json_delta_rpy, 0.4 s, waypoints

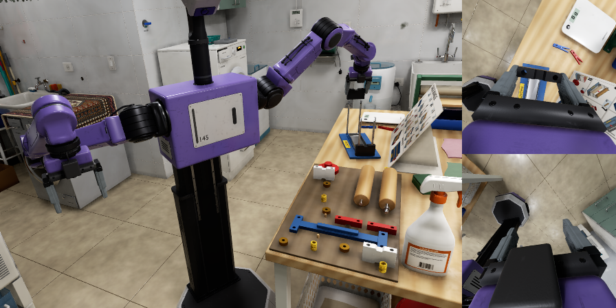R 259 -460 270, 0 0 -100, 0 -100 0, 94. L 15 816 244, -32 25 -91, 62 78 0, 80. Base. Camera 1032 -463 661, -80 44 -42, 52 85 -9

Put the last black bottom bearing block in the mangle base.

{"right": {"position": {"x": 0.3, "y": -0.4, "z": -0.3}}, "left": {"position": {"x": -1.8, "y": 1.3, "z": -18.8}, "rotation": {"roll": 0.2, "pitch": 0.1, "yaw": 0.0}, "grip": 0.75}}
